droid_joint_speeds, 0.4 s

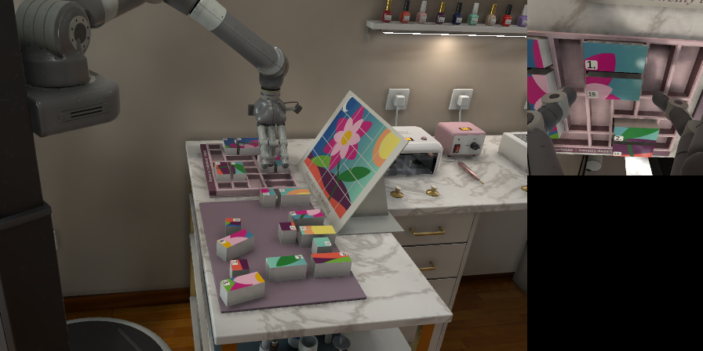R joints -28 75 -52 86 52 64 61, 668 -58 82, 1 0 -100, -56 -83 0, 104, tips 0 -65 176, 30 125 157, 0 62 178, -30 125 157. Torso joints 869. Base. Camera -403 -1050 717, 66 61 -44, 70 -71 6

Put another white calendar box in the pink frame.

[0.01, -0.23, -0.01, 0.41, 0.05, -0.10, -0.45, 0.52, 0.000, 0.013, 0.000, 0.000, 0.000, 0.000, 0.000, -0.036, 0.000, 0.000, 0.000, 0.000, -0.002, 0.000, 0.000, 0.000]
